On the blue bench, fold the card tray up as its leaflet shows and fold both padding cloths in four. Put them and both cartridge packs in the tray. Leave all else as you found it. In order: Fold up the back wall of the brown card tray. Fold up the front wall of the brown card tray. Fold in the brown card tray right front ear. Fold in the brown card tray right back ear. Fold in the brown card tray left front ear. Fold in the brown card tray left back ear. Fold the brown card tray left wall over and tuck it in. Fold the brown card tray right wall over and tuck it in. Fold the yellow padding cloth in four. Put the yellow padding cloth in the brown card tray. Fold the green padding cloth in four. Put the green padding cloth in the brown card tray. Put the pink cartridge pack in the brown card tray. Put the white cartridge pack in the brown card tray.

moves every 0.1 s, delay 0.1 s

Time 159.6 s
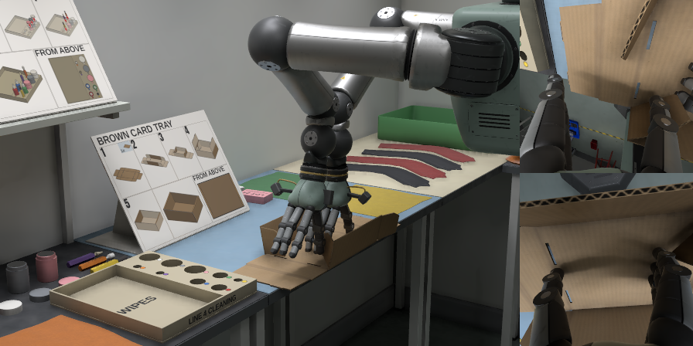C515 R542662703499600499441499419126t500425645i523574647m500574646r477574647e580542748 L521652663484596477556528578126t500577645i523427649m500426647r477427649e508540627

L488498492t500499500
L487498489
Rt500501501 L488499486
L491497485
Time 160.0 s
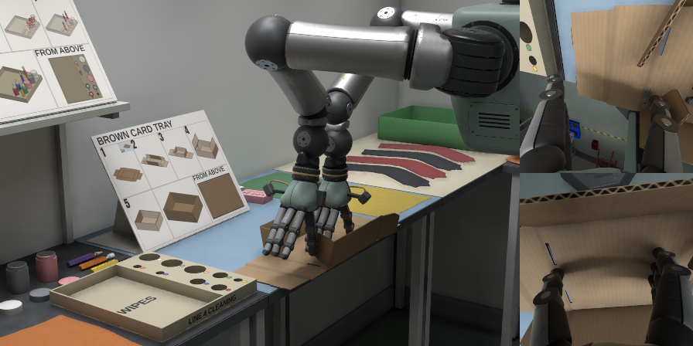C515 R542662703499600499441499419126t500425645i523574647m500574646r477574647e579542748 L516652659484596477556528578126t500576645i523427649m500426647r477427649e506539623

L493495485
L494494484
L496492484
L495484488
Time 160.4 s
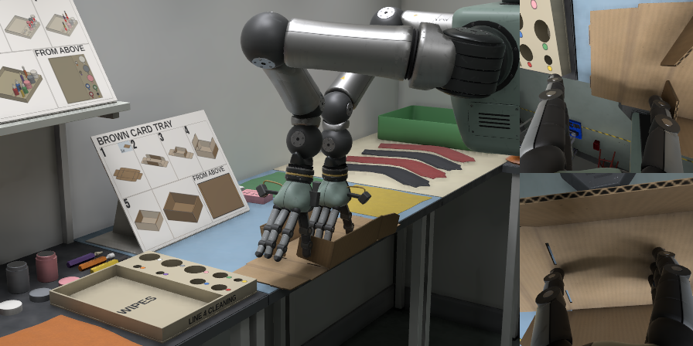C515 R542662703500600499441499419126t500424645i523574647m500574646r477574647e579542748 L513650652484596477556528578126t500576645i523427649m500426647r477427649e504537616

L492475492e500481486
L491471494e501478486
Rt500501500i500502499 L492473495e503476490
L496483497e503484495
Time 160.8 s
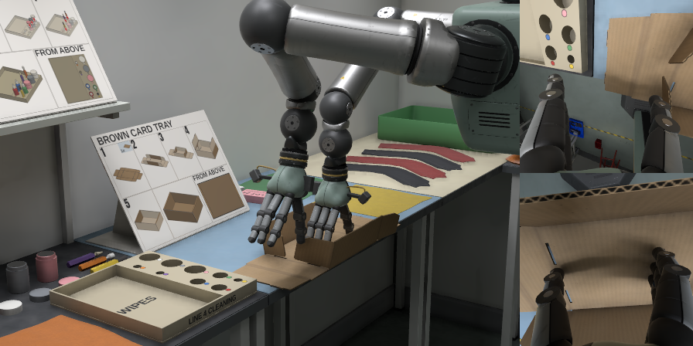C515 R542662703500600499441499419126t500424645i523574647m500574647r477574647e579542748 L509639648484596478556528578126t500576645i523427649m500426647r477427649e504530609

Le501495500
hold
hold
Rt500502500
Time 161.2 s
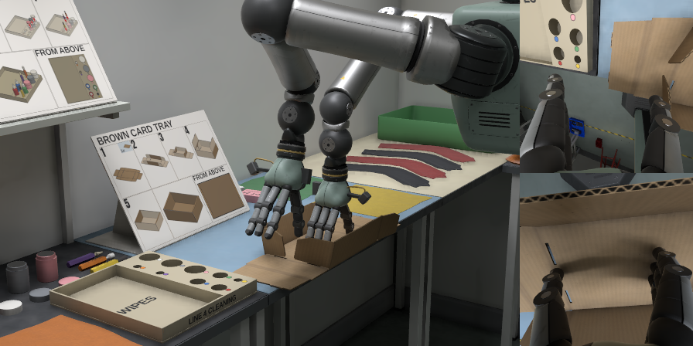C515 R542662703499600499441499419126t500424645i523574647m500574646r477574647e579542748 L509637648484596477556528578126t500576645i523427649m500426647r477427649e505525607

hold
R502497500 Lt500499501i500500498r500500498
R502484500 Lt500494502i500502499m500503501r500502499
R501472500t500500501i500500499 Lt500498500i500501498m500501500r500501498
R501466499t500499500i500499500r500501500 Lt500497500i500502498m500504500r500502498
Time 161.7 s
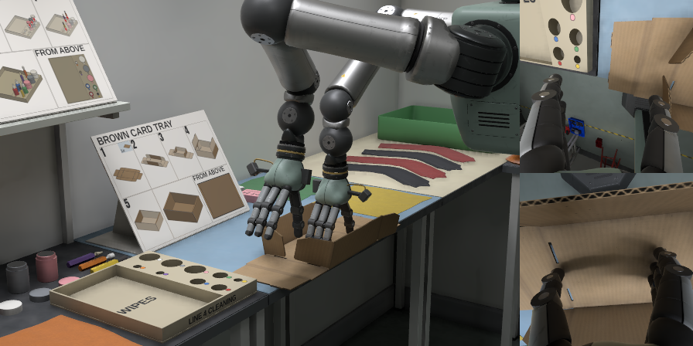C515 R543660703500600499441499419126t500426645i523575646m500574647r477574647e580540749 L508637648484596477556528578126t500575645i523429649m500427647r477429649e505526607

R502466499 Lt500493502i500503500m500504501r500503500
R502469500e505478501 Lt500501499i500499499m500500499r500499499
R501474502500497500500 Lt500498499i500501499m500502499r500501499
R501483505500491500500r500499500 Lt500499498i500503499m500503499r500503499
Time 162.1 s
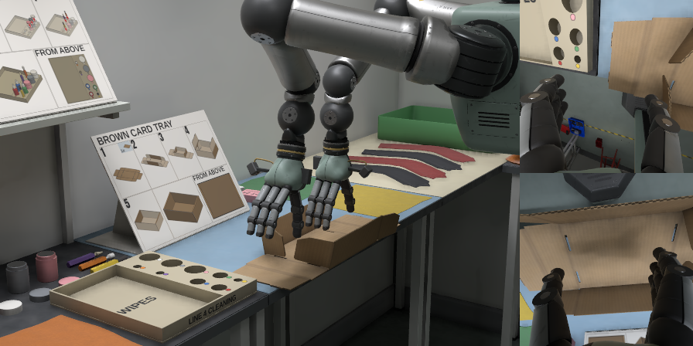C515 R543645703499600500441499419126t500425645i523574646m500574647r477575647e583530750 L509637648484596477556528578121t500569647i523431647m500431647r477431647e505525607

R501491509500486500500 Lt500497499i500504500m500504500r500504500
R501496512500484500500 Lt500497500i500505500m500505500r500505500
R501497513500483500500 L502499502501500500500t500497500i500505500m500505500r500505500
R502498512500482500500 L505500507t500497500
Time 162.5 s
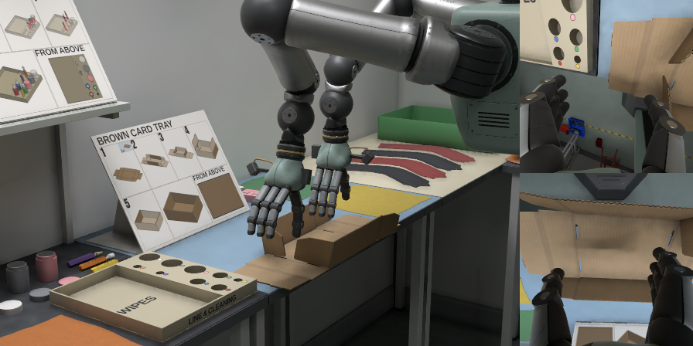C515 R543640707499600499457499410126t500425645i523574646m500574647r477574647e586526752 L508637648484596477556528578115t500567645i523434647m500435647r477434647e505525607

R502499512500482500500 L506500511501500499500t500497500i500504500m500504500r500504500
R501499512501482500500e503494501 L506500511501500499500t500497500i500503500r500503500
R501499513501482500500e502492499 L506500511502500499500t500497500i500504500m500504500r500504500
R502499511500482500500 L507500511502500499500t500497500
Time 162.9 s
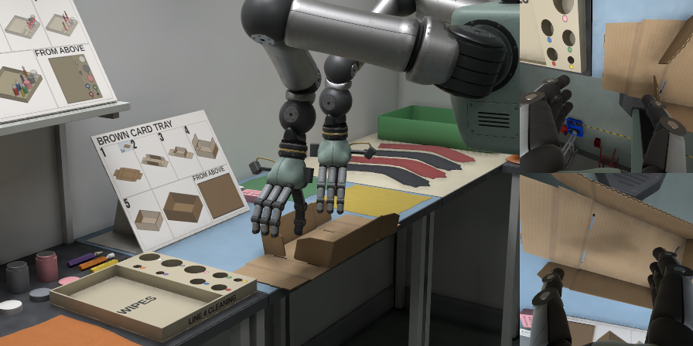C515 R543640713499600500484499401126t500425645i523574646m500574647r477574647e588523754 L510637652485597479556526579106t500564645i523440647m500440647r477440647e505526610

R502498511500482500500 L507500512502500499500t500496500i500504500m500504500r500504500
R502498512500483500500 L506500512502500499500m500503500
R501499512500482500500e504500504 L506500511t500496500i500505500m500505500r500505500
R501499512500482500500e505505507 L507500511501500499500
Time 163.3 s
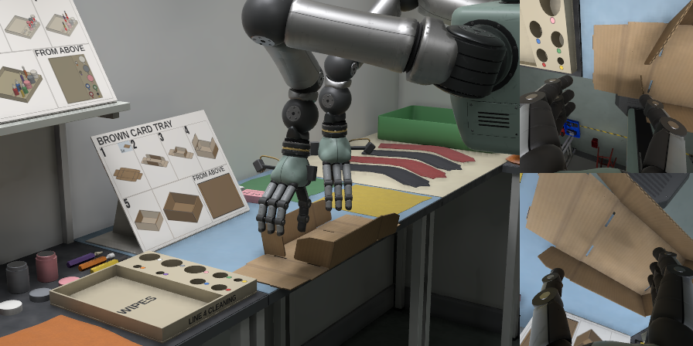C515 R543639718500600499511499401126t500425645i523574646m500574647r477574647e590520755 L513637657487597482557523579098t500560645i523444647m500444647r477444647e506527612

R502498512501482500500e506507509 L507500511502500499500t500497499i500504500m500504500r500504500
R502498512501482500500e506508509 L506500511502500499500t500497499i500503500m500503500r500503500
R501499511500483500500e505506507 L506500511502500499500t500497500i500504500m500504500r500504500
R501499511500482500500 L506500511t500496500
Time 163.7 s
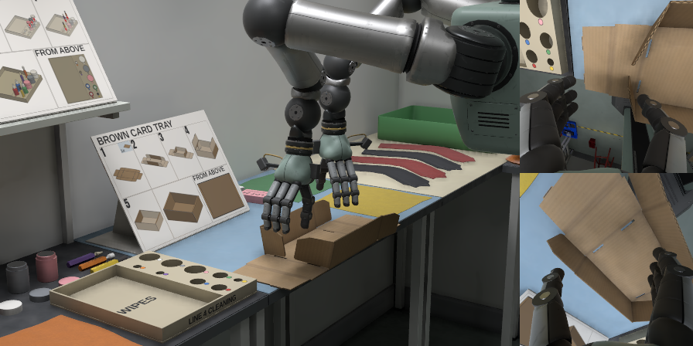C515 R543639723500600500538500408126t500425645i523574646m500574647r477574647e593522759 L515638662488598484557520580090t500557645i523448647m500448647r477448647e506528615

R501498512500482500500 L506499511501500499500t500495500i500504500m500504500r500504500
R502498512500483500500e505505506 L506500511502500499500t500495500
R502499511500482500500e506507508 L506500511502500499500t500496500i500504500m500504500r500504500
R502499511501482500500 L506500511502500499500t500496500
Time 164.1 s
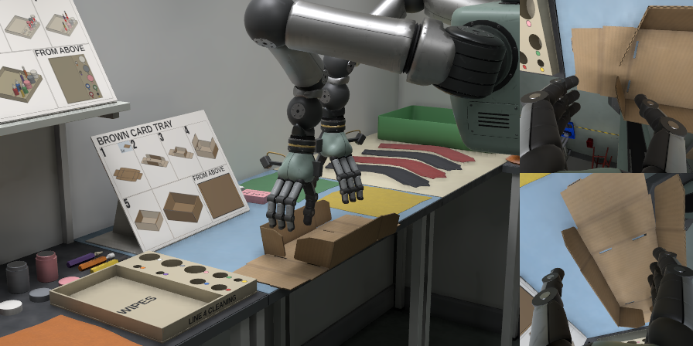C515 R543638729500600499562500421126t500425645i523574646m500574647r477574647e595523761 L517638668490598486557517580082t500552645i523452647m500452647r477452647e507528619

R501498509501487500500 L505500508501500499500t500496500
R501499503500494500500 Lt500496500
Lt500495500i500503500m500503500r500503500
L501499499t500489500i500507500m500507500r500507500
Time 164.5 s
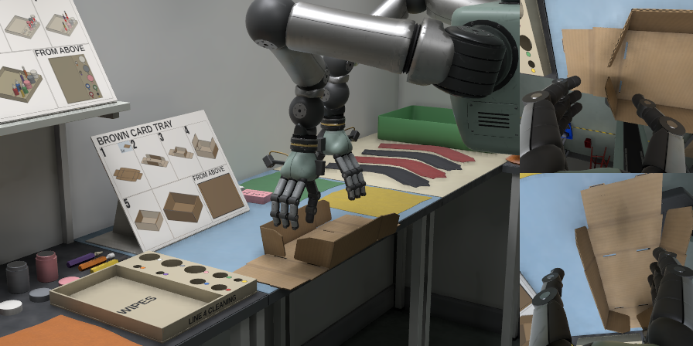C515 R543638732500600500576500435126t500425645i523574646m500574647r477574647e597522762 L519638671491599487557516580076t500548645i523455647m500455647r477455647e507529621

Lt500499500i500501500m500501500r500501500
Li500498500m500498500r500498500
hold
L502499499i500498500m500498500r500498500
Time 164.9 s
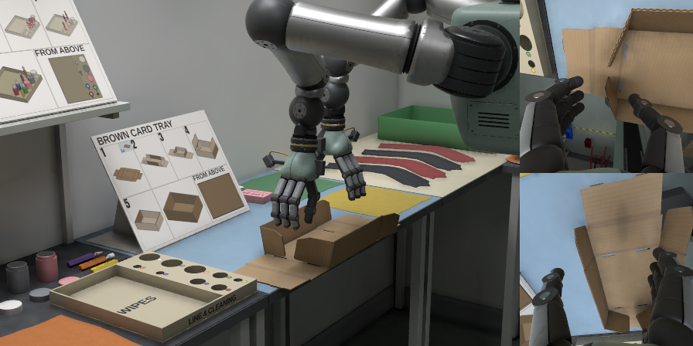C515 R543638732500600500576500435126t500425645i523574646m500574647r477574647e597522762 L519638671491599487557515580069t500544645i523457647m500457647r477457647e507529621

hold
L501499499
hold
hold
R501499505500492500500e501506503 L503500504501500499500t500499500i500501500m500501500r500501500
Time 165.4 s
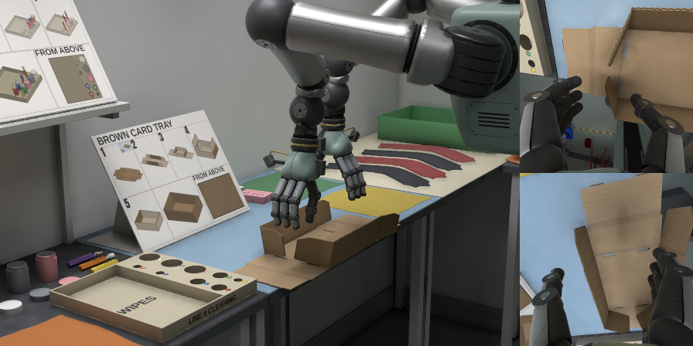C515 R543638732500600500576500435126t500425645i523574646m500574647r477574647e597522762 L519638671491599487557515580072t500546645i523456647m500456647r477456647e507529621

R501499510500485499500e503508505 L505500509502500499500t500493500i500503500m500503500r500503500
R501499512500483498500e501504502 L506500511t500497500
R501499512501482497500e498504500 L507500511501500499500t500494500i500503500m500503500r500503500
R500499512501482497500e497507500 L506500511502500499500t500484497i500509499m500509499r500509499
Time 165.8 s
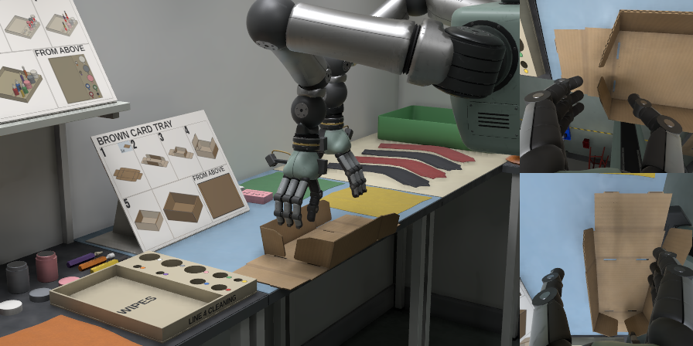C515 R544638737502600500588498453126t500425645i523574646m500574647r477574647e598524764 L521638675492599489558513581066t500542645i523458647m500458647r477458647e507530622

R501500511501483496500e497508500 L505500510502500499500t500497500i500503500m500503500r500503500
R501499511501483496500e495504497 L506500511502500499500t500499500
R501499510501482497500e494500495 L507500511502500499500t500497500i500503500m500503500r500503500
R501499511501482497500e495503497 L506500511t500500501i500501500m500501500r500501500
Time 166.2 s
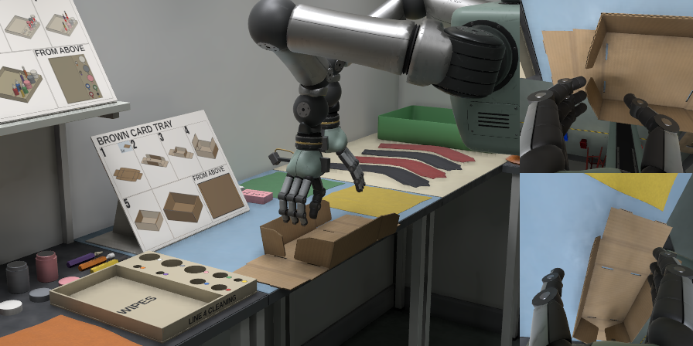C515 R544638742507600502597493478126t500425645i523574646m500574647r477574647e597526764 L524639680494599492558510581056t500536645i523462647m500462646r477462647e508530625

R501499511501483497500e495507498 L506500511501500499500t500498500i500505500m500505500r500505500
R501499511501483496500e495504497 L506500511502500499500t500498500i500501500m500501500r500501500
R501500511501482496500e493500494 L506500510502500499500t500490499i500505500m500505500r500505500
R501499510501482497500 L506500510502500499500t500497500i500502500m500502500r500502500
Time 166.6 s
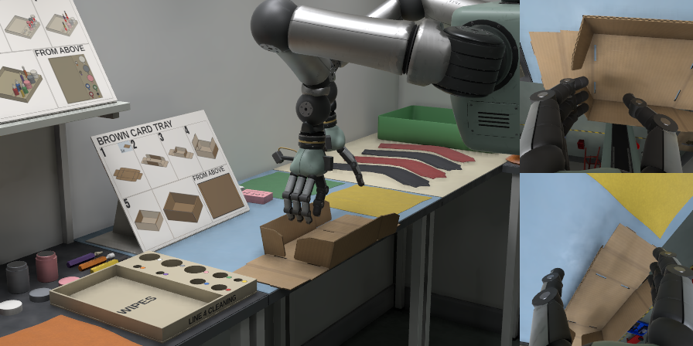C515 R544639747512599506599488505126t500425645i523574646m500574647r477574647e596527763 L526639686496600494558507581051t500534645i523465646m500465646r477465646e509531628

R501499510501483497500 L506501510502500499500t500497500i500505500m500505500r500505500
R502499511501483496500e495502496 L506504509502500499500i500501500m500501500r500501500
R501499511501482497500 L505506508t500493499i500503500m500503500r500503500
R501500511501482497500e496503497 L503508505501500499500t500500501i500501500m500501500r500501500
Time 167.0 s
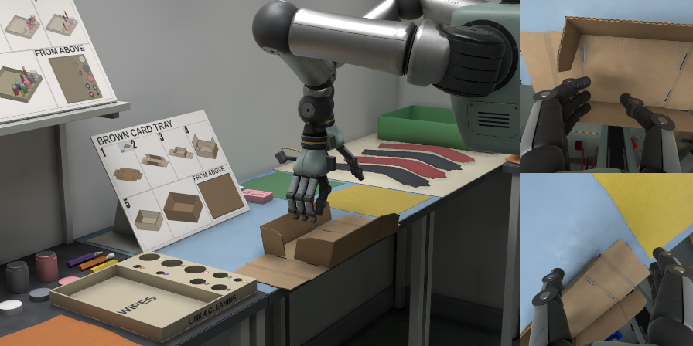C515 R544639752514598511594483531126t500425645i523574646m500574647r477574647e594526761 L528640690497600496558505581043t500530645i523469647m500469647r477469647e510533631

R501499511501483496500e496505498 L502510503t500499500
R501499510501483496500 L501514501t500503501i500502500m500502500r500502500
R501499510501483497500 L501516499t500502500
R501500511501482497500 L501518498i500502500m500502500r500502500
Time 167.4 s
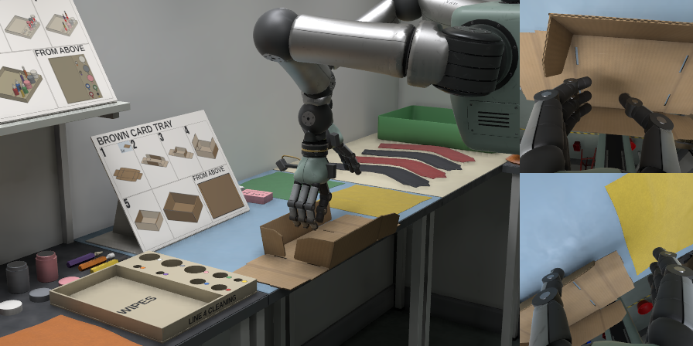C515 R544639758516597516581478555126t500425645i523574646m500574647r477574647e593527760 L529646692498600497558504581040t500528645i523470647m500470647r477470647e510536633

R501500511500482497500 L501518499
R501501511500483496500e497504498 L501518499
R501503510501484497500e498509501 L501517499
R502510506501489498500e497513501 L501518499
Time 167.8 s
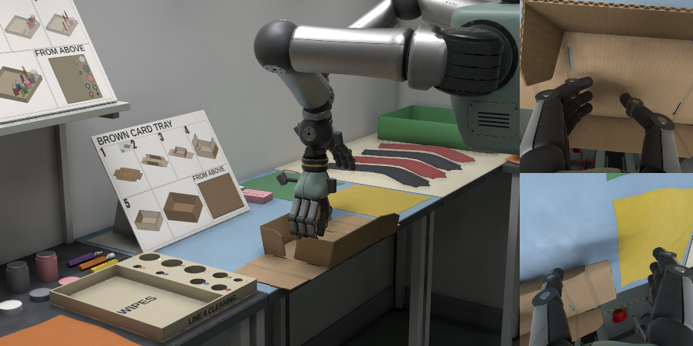C515 R544639763516597520562474574126t500425645i523574646m500574647r477574647e592526760 L529654692498600497558504581040t500530645i523472647m500472646r477472647e510542635

R502516502501495499500 L501517499
R501521500500498500500 L501512499
R501524499e495522500 L500507499
R502526499e496527501 L500506499
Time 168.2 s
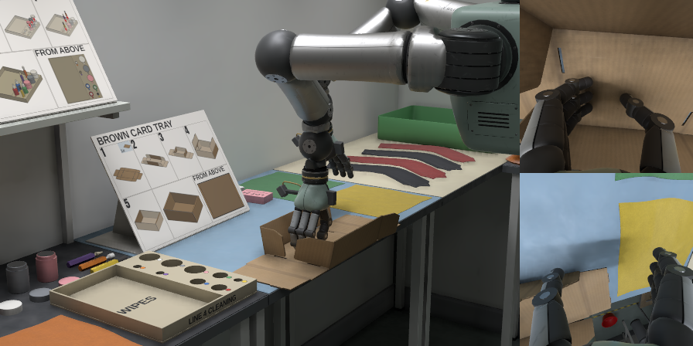C515 R544647764516596522555473579126t500425645i523574646m500574647r477574647e591532760 L529661692498600497558504581040t500530645i523472647m500472646r477472647e511547636

R502524499e497523500 L500506498
R501514500e497513498 L500506498e503503504
Re498505499
R499499499 Lt500503502
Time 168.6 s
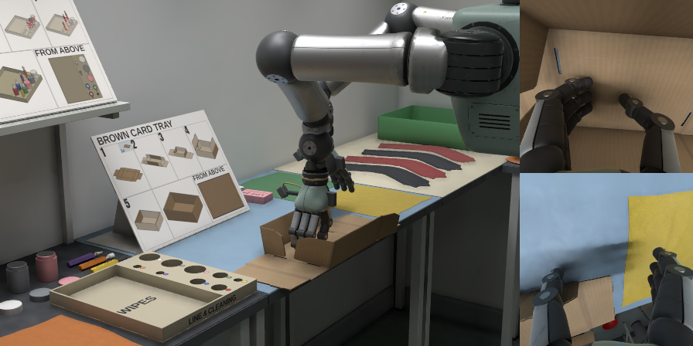C515 R545656764516596522556473579126t500425645i523574646m500574647r477574647e590540760 L529661692498600498558502581038t500528644i523472647m500472646r477472647e511547636

Lt500504502
R502499499
R506498498 Lt500505503
R511497497
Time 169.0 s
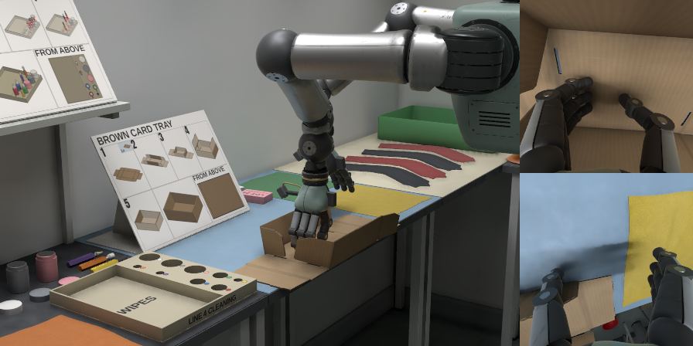C515 R545656764516596522556473579126t500425645i523574646m500574647r477574647e590540761 L529661692499600499558502581038t500528644i523472647m500472646r477472647e511546636

R513497496 Lt500505503
R513497495 Lt500506502
R512497493 Lt500506502
R511496492
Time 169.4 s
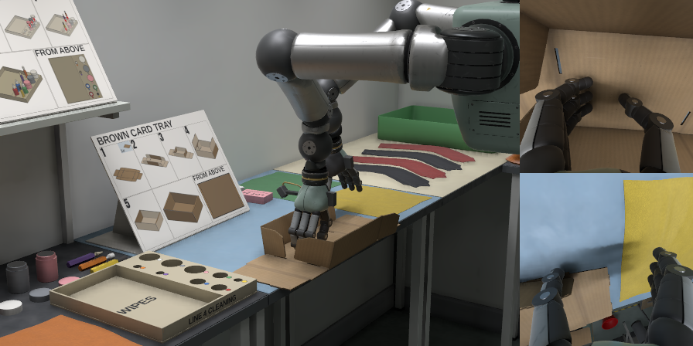C515 R551655762515596522556473578126t500425645i523574646m500574647r477574647e594539763 L529661692499600499558502581038t500528645i523472647m500472646r477472647e511546636

R510496490t500499500 Lt500507502
R510497489
R508497488
R507497488 Lt500508502
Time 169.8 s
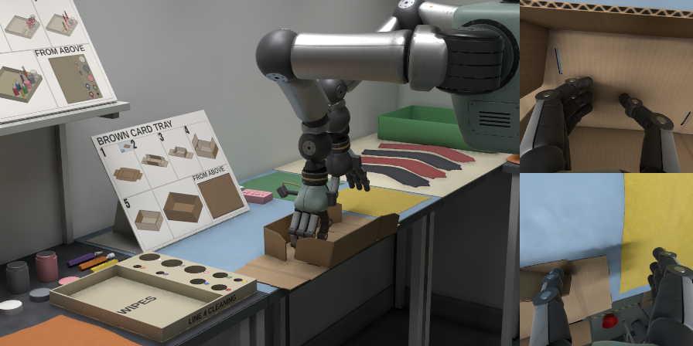C515 R555653758516596522556473578126t500424645i523574646m500574647r477574647e596537765 L529661692499600499558502581038t500528645i523472647m500472646r477472647e511546636

R506497487
R504498487
R503498486 Lt500508502
R501498485 Lt500509502
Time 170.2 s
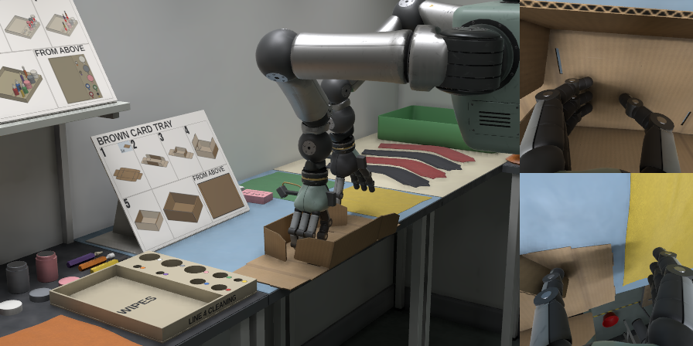C515 R557653753516596522556473578126t500424645i523574646m500574647r477574647e596537765 L529661692499600499558502581039t500528645i523472647m500472646r477472647e511546636

R499498485
R498498486
R497498486
R495499486
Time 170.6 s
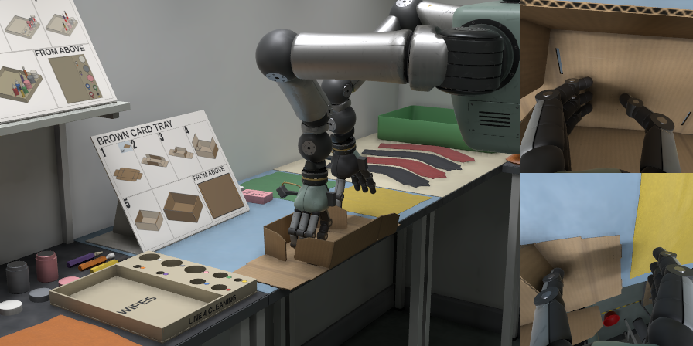C515 R557652747516596522556473578126t500424645i523574646m500574647r477574647e593537763 L529661692499600499558502581039t500529645i523472647m500472646r477472647e511546636

R494499487
R492500488 Lt500509503
R491500489
R490500490
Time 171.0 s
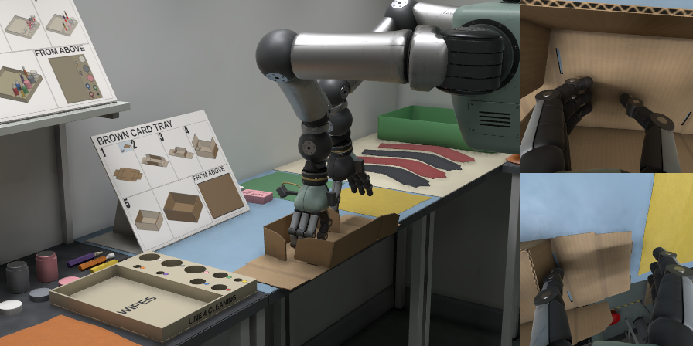C515 R554652741516596522556473578126t500424645i523574646m500574647r477574647e590537760 L529661692499600499558502581039t500529645i523472647m500472646r477472647e511546636

R489500491
R488500492 Lt500509502
R488501494
R489501495
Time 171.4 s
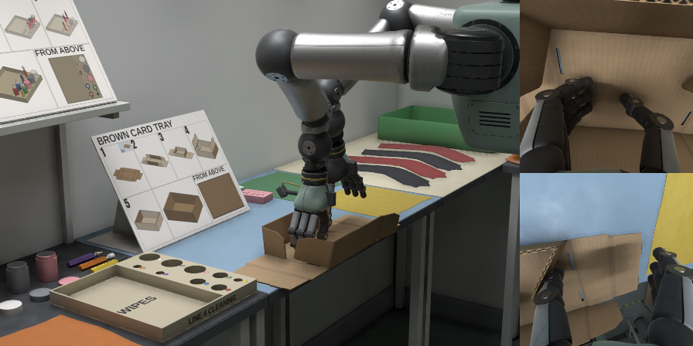C515 R549652737516596522556473579126t500425645i523574646m500574647r477574647e586539756 L529661692499600499558502581040t500529645i523472647m500472646r477472647e511546636

R494500498 Lt500510502
hold
R500500500 L501507499
Rt500499499
Lt500509501
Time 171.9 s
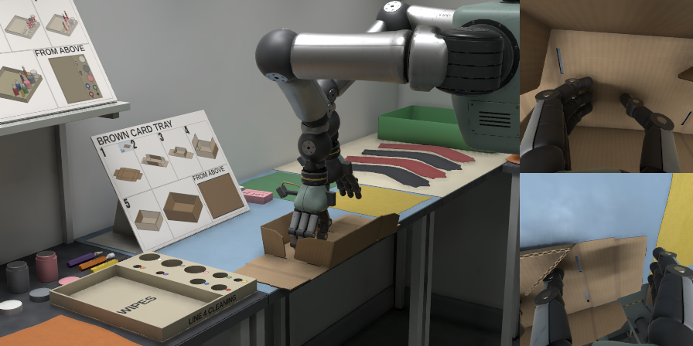C515 R546652736516596522556473579126t500425645i523574646m500574647r477574647e584539754 L529661692499600499558502581040t500530645i523472647m500472646r477472647e511546635

hold
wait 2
R501500501
R501500502 Lt500508502
hold
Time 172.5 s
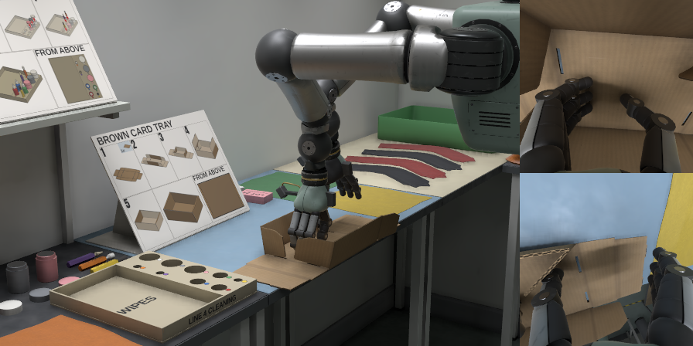C515 R547652737516596522556473579126t500424644i523574646m500574647r477574647e584539754 L529661692499600499558502581040t500530644i523472647m500472646r477472647e511546636

hold
hold
R507499503t500500501 Lt500507502
R515498507
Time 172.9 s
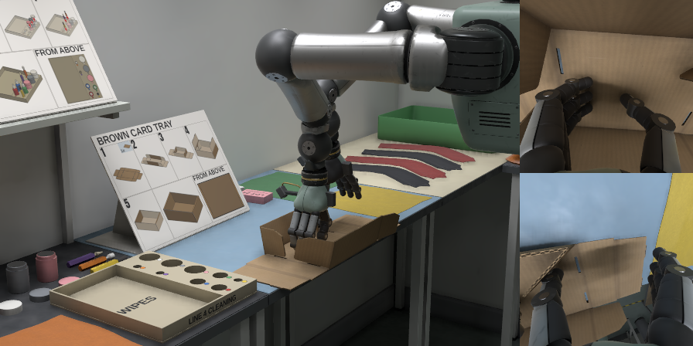C515 R547652737516596522556473579126t500424644i523574646m500574647r477574647e584539754 L529661692499600499558502581040t500530644i523472647m500472646r477472647e511546636

R518498510
R516498512
R513498514 Lt500507503
R511497515
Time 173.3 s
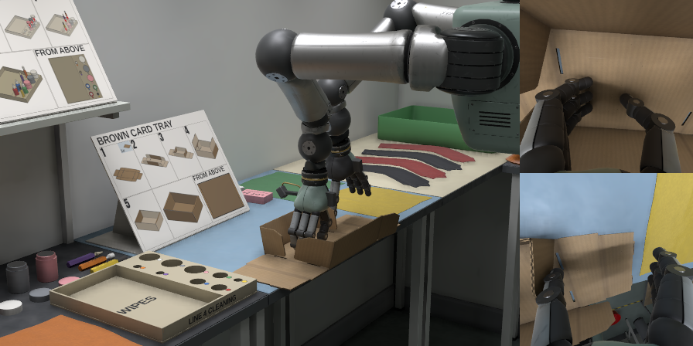C515 R554652742515596522556473579126t500424645i523574646m500574647r477574647e589538759 L529661692499600499558502581040t500529644i523472647m500472646r477472647e511546636

R508496516 Lt500507503
R506494517
R509487513e510487506 Lt500507502
R513480508e513482507
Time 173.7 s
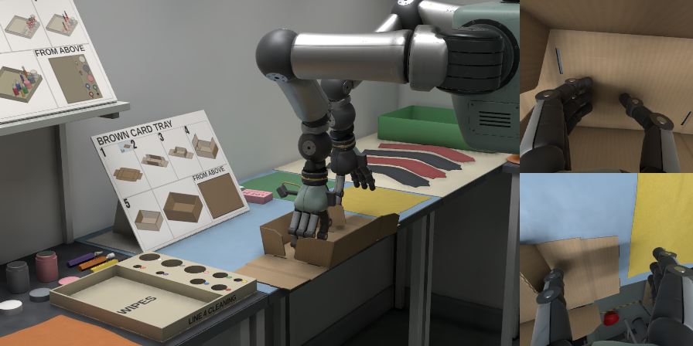C515 R557649749516596522556473579126t500424645i523574646m500574647r477574647e594536764 L529661692499600499558502581039t500529645i523472647m500472646r477472647e511546636

R516476505e516484509
R519476501
R523482493
R526489486
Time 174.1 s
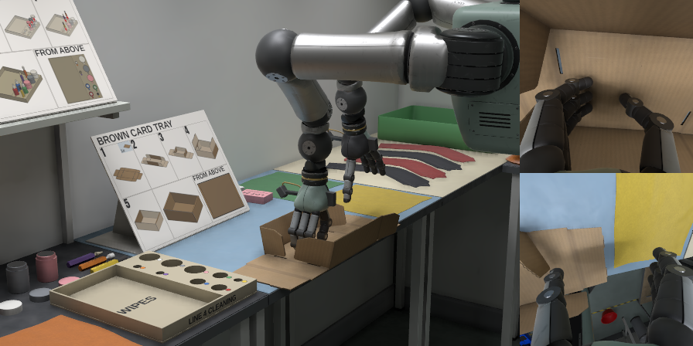C515 R565639750515596522556473578126t500424645i523574646m500574647r477574647e602528768 L529661692499600499558502581039t500529645i523472647m500472646r477472647e511546635

R529496479
R532499474
R532501472e497498497
R532502471e491490491 Lt500508501
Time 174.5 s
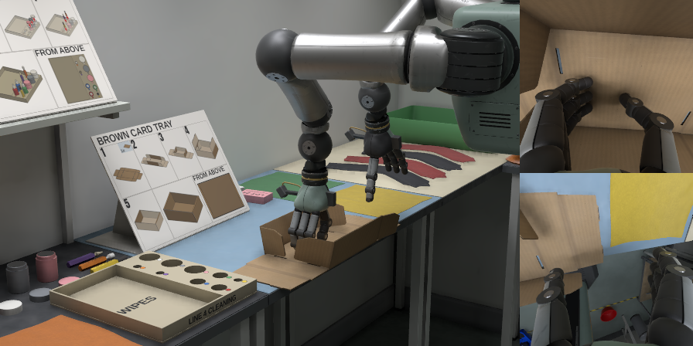C515 R578638741515596522556473578126t500424645i523574646m500574647r477574647e606527770 L529661692499600499558502581039t500529645i523472647m500472646r477472647e511546635

R531502473e490492491
R528504476
R521512483
R511520491 Lt500507502
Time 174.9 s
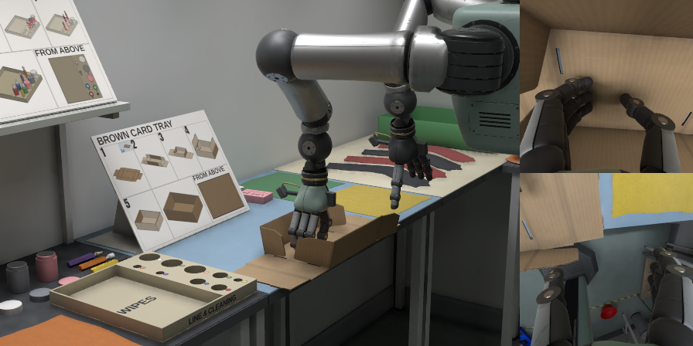C515 R591639730515596522556473579126t500424645i523574646m500574647r477574647e602525767 L529661692499600499558502581040t500530644i523472647m500472646r477472647e511546636

R504525497
R500526500
R500526501e495526499
R501525500e497524501
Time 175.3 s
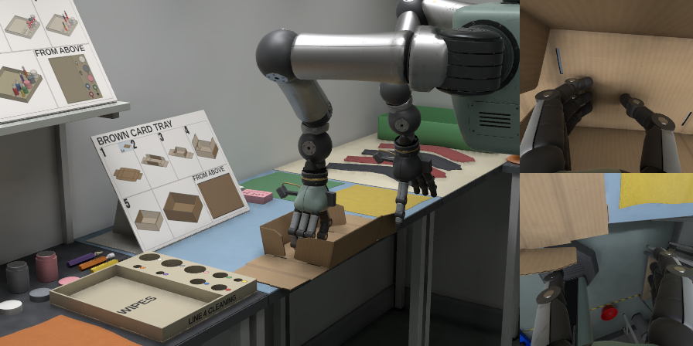C515 R593650729516596522556473578126t500424645i523574646m500574647r477574647e598533766 L529661692499600499558502581040t500529644i523472647m500472646r477472647e511546636

R501515500e498516499
R500504500
Lt500507503
hold
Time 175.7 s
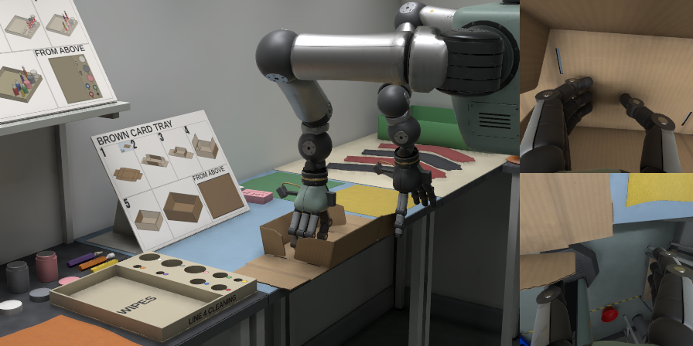C515 R593656729516596522556473578126t500424645i523574646m500574647r477574647e597540767 L529661692499600499558502581040t500529644i523472647m500472646r477472647e511546635

hold
Lt500507502
Lt500507502
R499500499
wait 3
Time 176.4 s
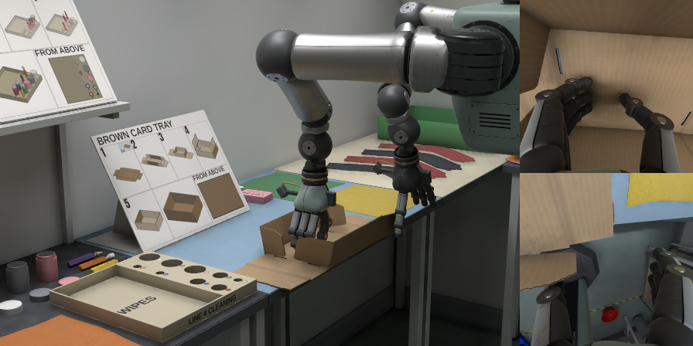C515 R593656729516596522556473578126t500424645i523574646m500574647r477574647e597540766 L529661692499600499558502581039t500529645i523472647m500472646r477472647e511546635

R498498505
R496497510
R495498512
R494498512
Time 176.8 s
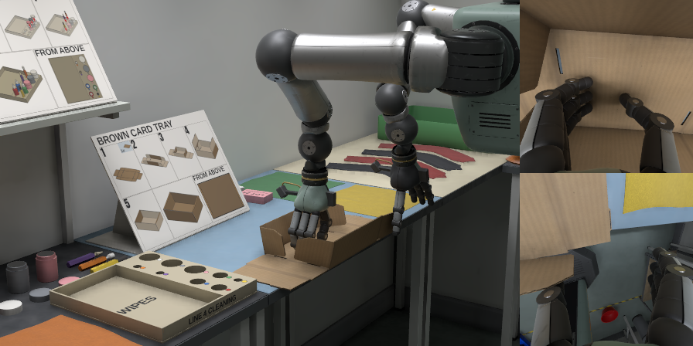C515 R591655731516596522556473579126t500424645i523574646m500574647r477574647e599539768 L529661692499600499558502581039t500529645i523472647m500472646r477472647e511546635

R492497511
R491497510
R490497508t500501499
R489497507
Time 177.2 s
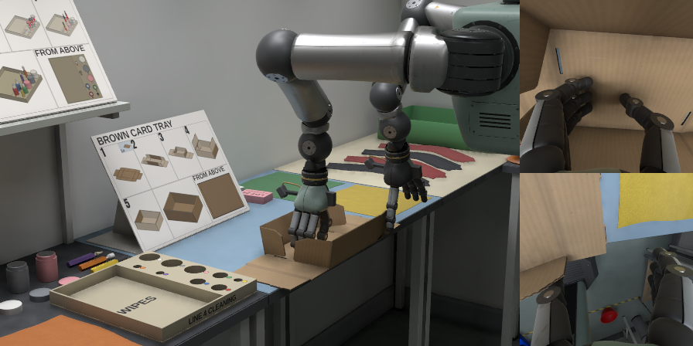C515 R588654736516596522556473579126t500424645i523574646m500574647r477574647e601538769 L529661692499600499558502581039t500529645i523472647m500472646r477472647e511546635

R487497506
R486497505
R487497503t500499499
R487498501
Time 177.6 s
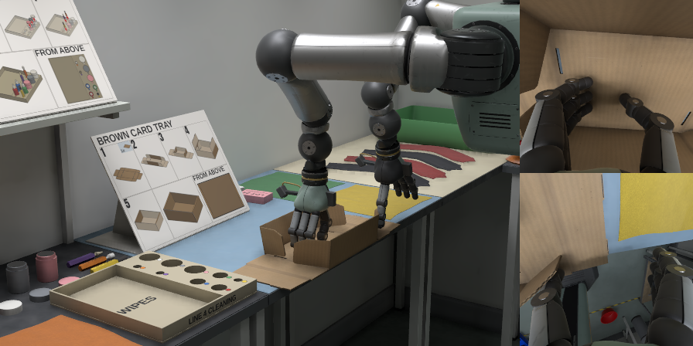C515 R582653739516596522556473579126t500425645i523574646m500574647r477574647e601536769 L529661692499600499558502581039t500529645i523472647m500472646r477472647e511546635

R487498499t500498500
R487498499
R487498498
R487498496 Lt500507501
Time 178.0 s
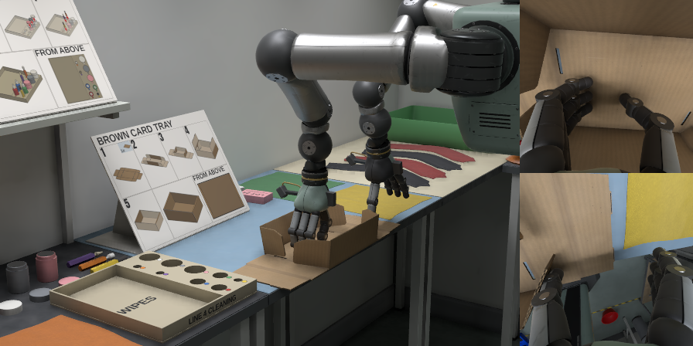C515 R577653739516596522556473579126t500424645i523574646m500574647r477574647e599536767 L529661692499600499558502581039t500529645i523472647m500472646r477472647e511546635

R487498494
R488498493
R489499491
R490499490
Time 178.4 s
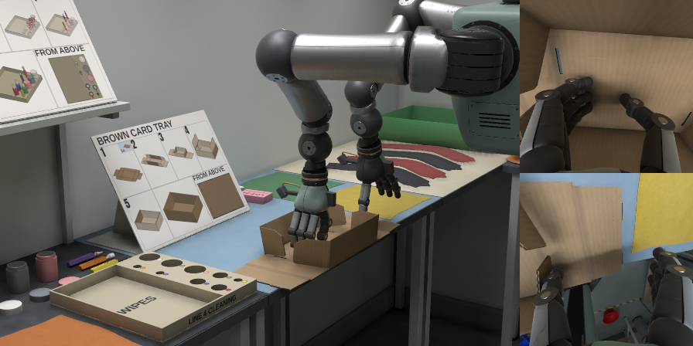C515 R571652736516596522556473579126t500424645i523574646m500574647r477574647e595536765 L529661692499600499558502581039t500529644i523472647m500472646r477472647e511547636

R491499490 Lt500507502
R492499489
R494500488
R495501487
